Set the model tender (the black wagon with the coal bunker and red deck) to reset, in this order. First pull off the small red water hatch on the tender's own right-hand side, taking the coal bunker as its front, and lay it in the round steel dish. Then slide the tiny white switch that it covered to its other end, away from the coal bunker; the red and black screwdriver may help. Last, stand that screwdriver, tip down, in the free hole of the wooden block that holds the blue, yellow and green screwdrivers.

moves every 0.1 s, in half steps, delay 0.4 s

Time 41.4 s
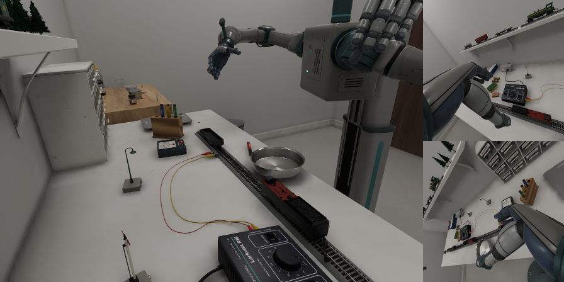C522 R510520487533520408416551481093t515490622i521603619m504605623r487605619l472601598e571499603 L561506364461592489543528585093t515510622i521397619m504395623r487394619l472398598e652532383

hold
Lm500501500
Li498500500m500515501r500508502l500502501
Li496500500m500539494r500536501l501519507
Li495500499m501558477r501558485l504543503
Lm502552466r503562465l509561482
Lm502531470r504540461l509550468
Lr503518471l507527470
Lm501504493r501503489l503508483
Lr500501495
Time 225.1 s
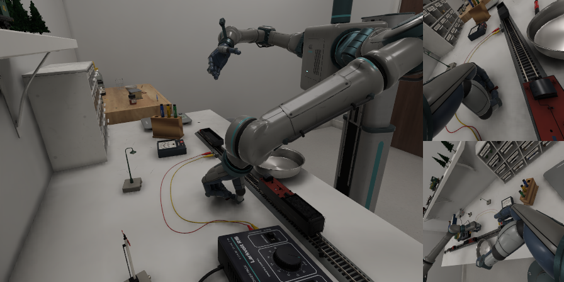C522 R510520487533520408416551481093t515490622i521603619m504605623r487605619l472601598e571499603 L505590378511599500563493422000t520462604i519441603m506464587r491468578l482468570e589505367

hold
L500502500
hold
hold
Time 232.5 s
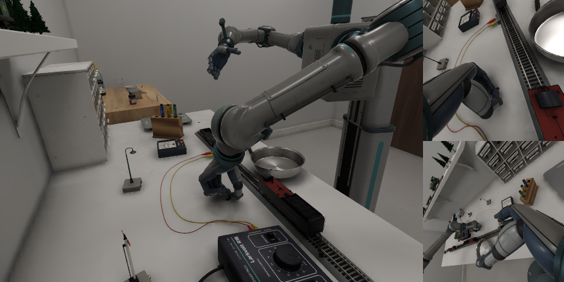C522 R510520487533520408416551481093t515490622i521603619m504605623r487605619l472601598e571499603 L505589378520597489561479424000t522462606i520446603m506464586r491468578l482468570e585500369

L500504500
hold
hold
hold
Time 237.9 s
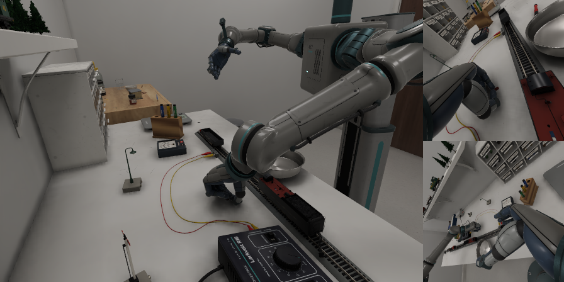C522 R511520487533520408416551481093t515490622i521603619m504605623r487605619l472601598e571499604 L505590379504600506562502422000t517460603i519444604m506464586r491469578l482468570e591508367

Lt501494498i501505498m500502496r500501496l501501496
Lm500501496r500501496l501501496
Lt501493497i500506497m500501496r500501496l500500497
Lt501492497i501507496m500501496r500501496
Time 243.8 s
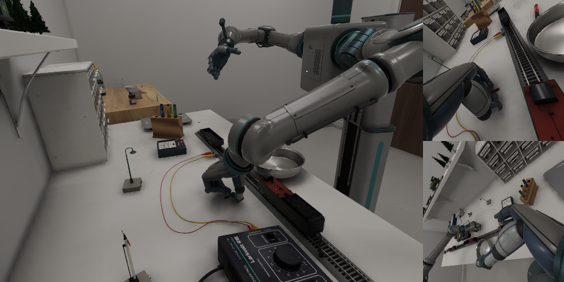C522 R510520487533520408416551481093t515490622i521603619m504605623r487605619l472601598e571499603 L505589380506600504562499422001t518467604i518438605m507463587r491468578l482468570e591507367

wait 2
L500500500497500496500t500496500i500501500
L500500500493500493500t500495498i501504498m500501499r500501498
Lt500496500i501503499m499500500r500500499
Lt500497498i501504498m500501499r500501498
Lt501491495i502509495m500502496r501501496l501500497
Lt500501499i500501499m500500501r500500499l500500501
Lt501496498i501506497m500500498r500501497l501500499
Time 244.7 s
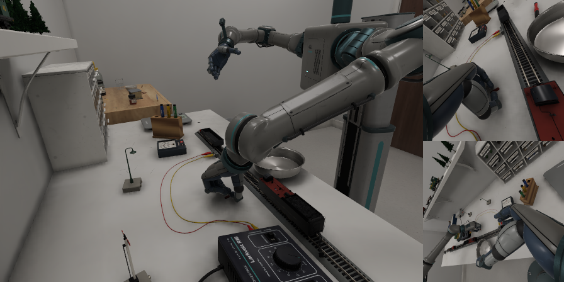C522 R510520487533520408416551481093t515490622i521603619m504605623r487605619l472601598e571499603 L505589380509600501562495422000t518463603i519441603m506464586r491469578l482468570e590506367

Lt500504502i499496503m500499503r500500502l500499502
Lt500502503r500500501l500499502
Lm500499502
hold
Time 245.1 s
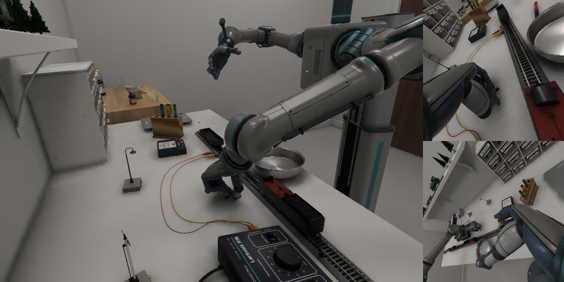C522 R510520487533520408416551481093t515490622i521603619m504605623r487605619l472601598e571499603 L505589380509600501562495422000t518459601i520445601m506465585r491469577l482468568e590506367

hold
hold
hold
hold
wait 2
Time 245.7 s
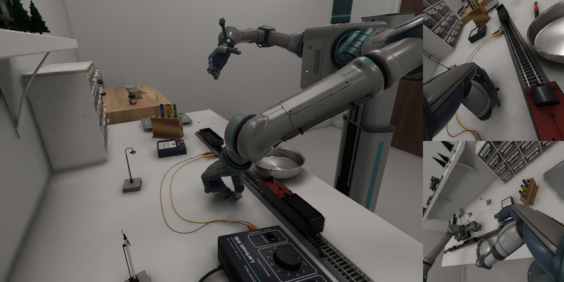C522 R510520487533520408416551481093t515490622i521603619m504605623r487605619l472601598e571499603 L505589380509600501562495422000t518462604i519442604m506464587r491469578l482468570e590506367

hold
L500502500
hold
L500504500
hold
L500504500
L500504500
L500504500
hold
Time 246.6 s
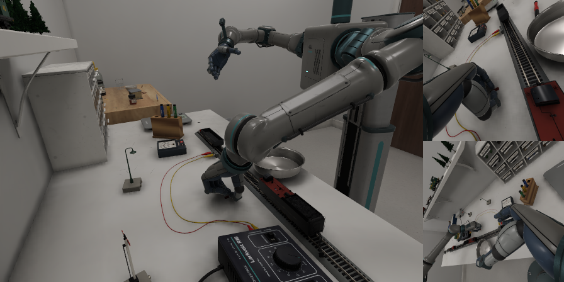C522 R510520487533520408416551481093t515490622i521603619m504605623r487605619l472601598e571499603 L505590380509600501562495422000t518462604i519442604m506464587r491469578l482468570e590506367

L502504500t499501500
hold
Li499500500
hold
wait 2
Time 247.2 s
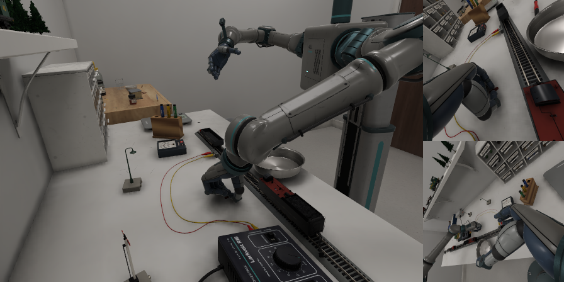C522 R510520487533520408416551481093t515490622i521603619m504605623r487605619l472601598e571499603 L505590380509600501562495422000t517462604i519442603m506464587r491469578l482468570e590506367

hold
Lt500496500i500504499
L500504500498500498500
hold
L500504500t501502500i500500501
L500506500498500498500t501500499i501502499m500501498r500500498l501500499
Lt501499499m500502496r500501496l501501496
Li500503499m500502496
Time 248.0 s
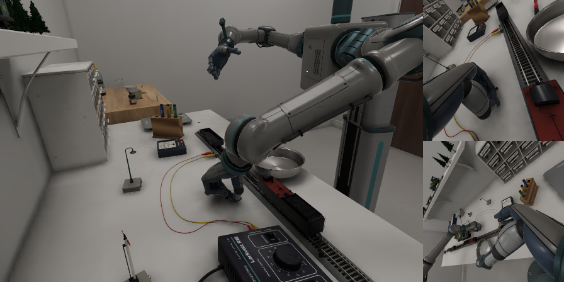C522 R510520487533520408416551481093t515490622i521603619m504605623r487605619l472601598e571499603 L505590380510600500562494422000t517460604i519445603m506464587r491469578l482468570e589505367

Li500502499m500502496r500501496l501501496
Lm500502496r500501496l501501496
Lm500502496r500501496
Lm500501496r500501496l501500497
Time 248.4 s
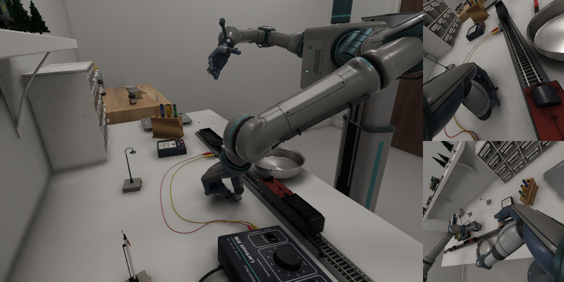C522 R510520487533520408416551481093t515490622i521603619m504605623r487605619l472601598e571499604 L505591380510599499562493422000t518460603i520445602m506465584r491469576l482468567e589505367

Lr500501496
hold
Lm500500497r500500497
hold
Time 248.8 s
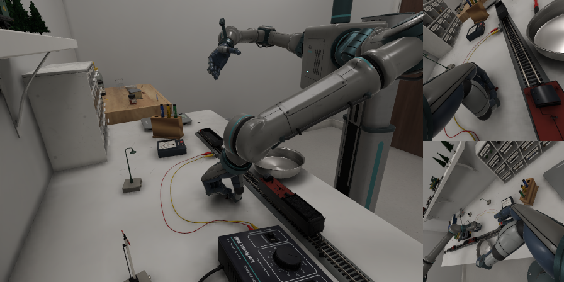C522 R510520487533520408416551481093t515490622i521603619m504605623r487605619l472601598e571499603 L505591380510599499562493422000t518460603i520446602m506467578r492471571l483469562e589505367

hold
L500504500498500498500
L500506500495500497500
L500506500495500495500
L500506500495500495500
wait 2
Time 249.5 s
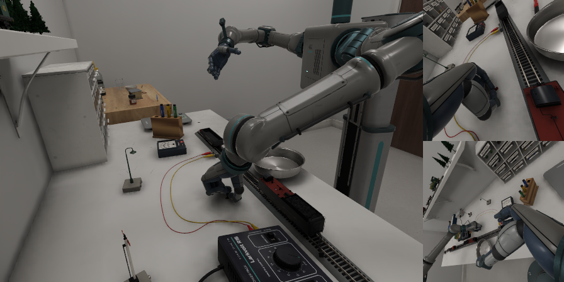C522 R510520487533520408416551481093t515490622i521603619m504605623r487605619l472601598e571499603 L505591380511599498562492422000t518460603i520446602m507467575r492471569l483469561e588505368

hold
L500508500497500496500
L500508500495500495500
L500508500493500495500
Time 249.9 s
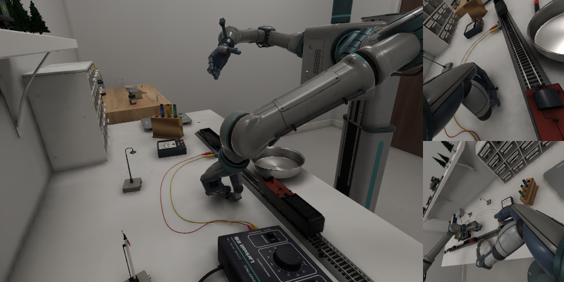C522 R510520487533520408416551481093t515490622i521603619m504605623r487605619l472601598e571499603 L505591380513599495562488422000t518461603i520446602m507467575r492471569l483469561e587504368

L500508500495500495500
hold
hold
hold
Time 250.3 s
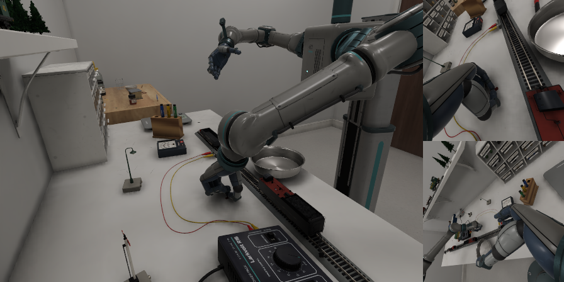C522 R511520487533520408416551481093t515490622i521603619m504605623r487605619l472601598e571499603 L505591380515599493562485423000t518461603i520446602m507467575r492471569l483469561e586503369

L502508500498500498500t500495498i500503499r500500497
L502508500495500497500t501493497i501505498m500500498l501500499
Lm500500496r500500496l501500498
Lr500500496l501500497
Lm500500497r500500496
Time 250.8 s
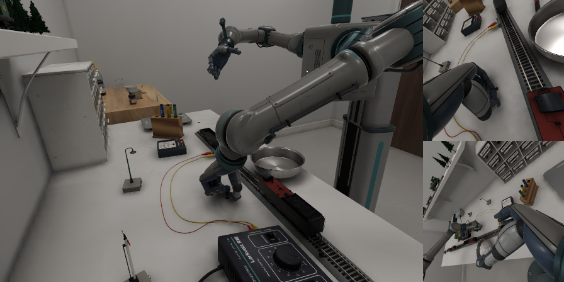C522 R511520487533520408416551481093t515490622i521603619m504605623r487605619l472601598e571499603 L505591380517598491561483423000t518461603i520446602m507467575r492471569l483469561e585502369

L502510500
hold
hold
hold
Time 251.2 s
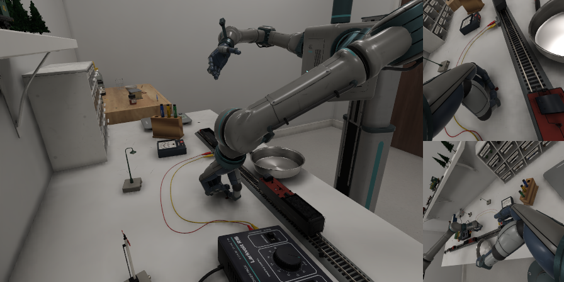C522 R510520487533520408416551481093t515490622i521603619m504605623r487605619l472601598e571499603 L505591380518598490561481423000t518461603i520446602m507467572r492471566l483469558e584501369

L502508500t500494497i500504499m500500499r500500498
Li500503499
Lt500495498i500502499
L502506500
Lt501496498i500502500m500500501l500500501
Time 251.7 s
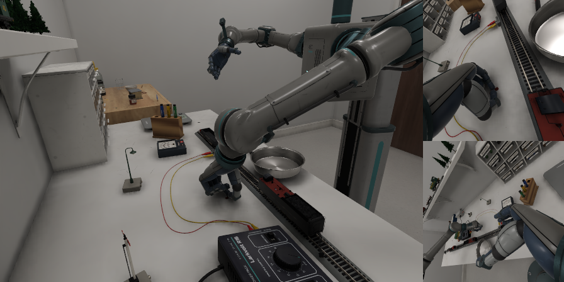C522 R510520487533520408416551481093t515490622i521603619m504605623r487605619l472601598e571499603 L505591380518598490561481423000t518461603i520446602m507467571r492471565l483469557e584501369

Lm500500502r499499499l500500502
L502504500i500501500r499499500
Lm500500502l501500503
Lt500496498m500500502
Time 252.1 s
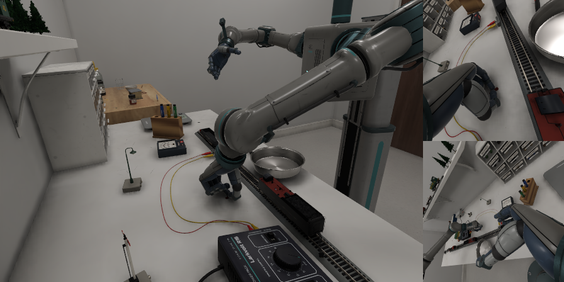C522 R510520487533520408416551481093t515490622i521603619m504605623r487605619l472601598e571499603 L505591380518598490561481423000t518461603i520446602m507467570r492471565l483469557e585501369

Lm500500502r499500500
Lm500500502l501500502
hold
Ll501500502
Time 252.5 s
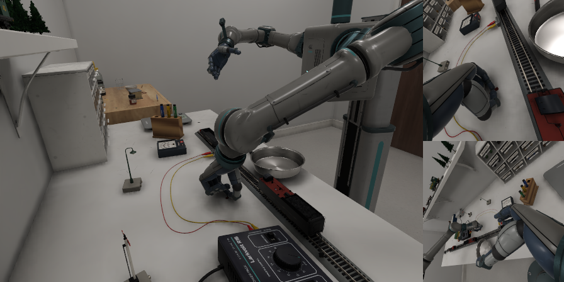C522 R510520487533520408416551481093t515490622i521603619m504605623r487605619l472601598e571499603 L505591380518598490561481423000t518461603i520446602m507467573r492471566l483469559e585501369

hold
Lm500500501r500500499
L500502500
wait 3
L500500500
hold
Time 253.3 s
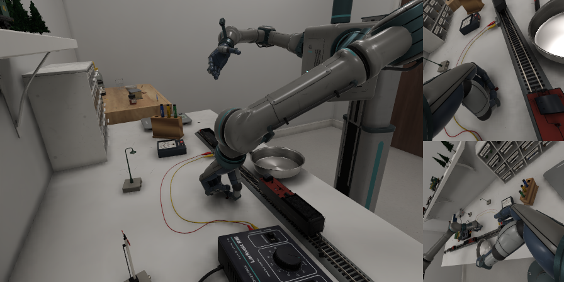C522 R510520487533520408416551481093t515490622i521603619m504605623r487605619l472601598e571499603 L505591380518598490561480423000t518461603i520446602m507467575r492471567l483469560e585501369

L500500500
hold
L500498500
hold
Li500502499r500500499l501500502
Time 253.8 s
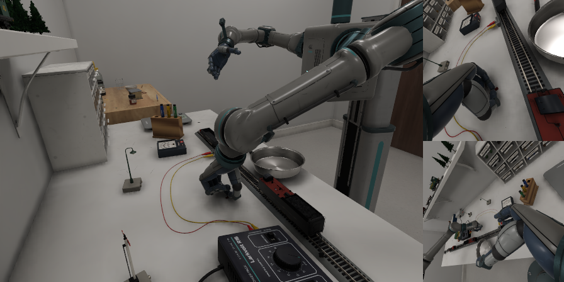C522 R510520487533520408416551481093t515490622i521603619m504605623r487605619l472601598e571499603 L505590380518598490561480423000t518460603i520446603m507467575r492471567l483469560e585501369

Lt500499500i500503498
hold
hold
Lt501498499i501503499
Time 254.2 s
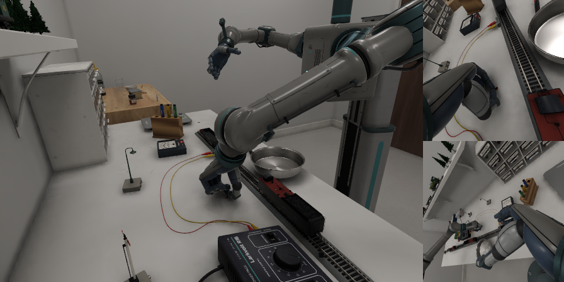C522 R510520487533520408416551481093t515490622i521603619m504605623r487605619l472601598e571499603 L505590380518598490561480423000t518459602i520446603m507467575r492471567l483469560e585501369

Lr500500499
Lt500497499m500499501
Lr499500500l500499502
hold
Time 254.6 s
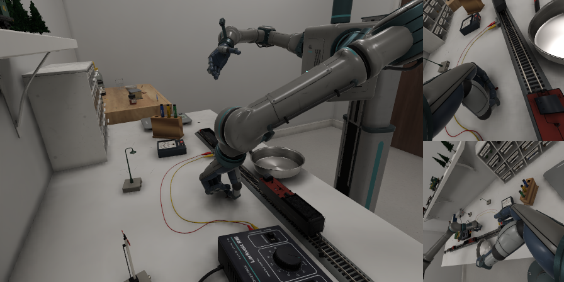C522 R510520487533520408416551481093t515490622i521603619m504605623r487605619l472601598e571499603 L505590380518598490561480423000t518459603i520447602m507467575r492471568l483470560e585501369

Li500503498r500500499
Lt500498499i500502499l501500501
hold
hold
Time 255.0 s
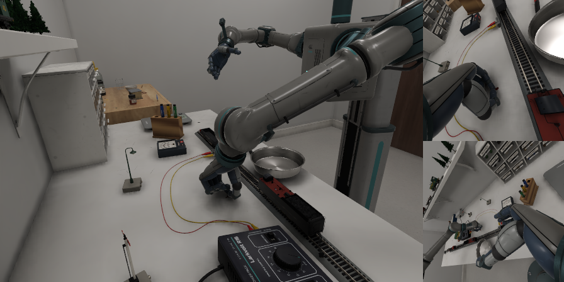C522 R510520487533520408416551481093t515490622i521603619m504605623r487605619l472601598e571499603 L505590380518598490561480423000t518459603i520447602m507467576r492471569l483469561e585501369

L500500498502500502500
L500500498505500503500t500497499
L500500500505500503500m500500499l501500500
L500498500503502504500r499500498
